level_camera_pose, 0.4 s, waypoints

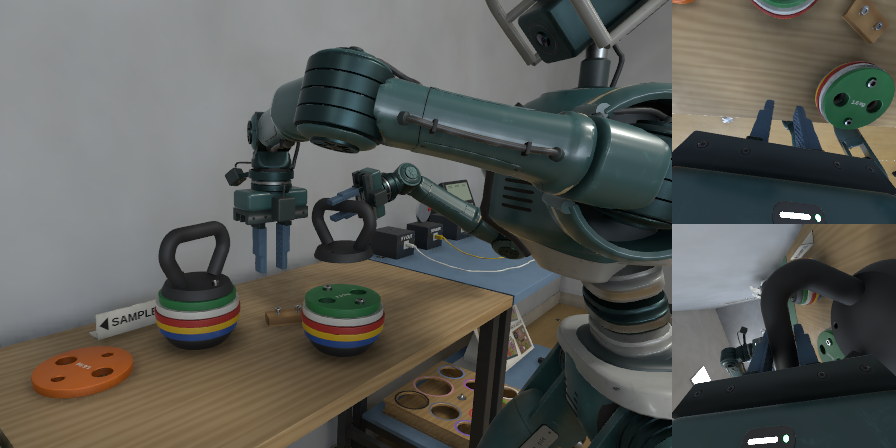R 4 179 1048, -78 28 -56, 18 96 22, 28. L -99 223 770, 0 100 1, 77 -1 64, 28. Base. Camera 412, 1 20 98, 100 -3 0
R501545512422528444518596522028 L475556442500600501577499564028 B500500500

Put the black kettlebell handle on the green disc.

R503542496452526416506596526000 L476555442500600501576499565028
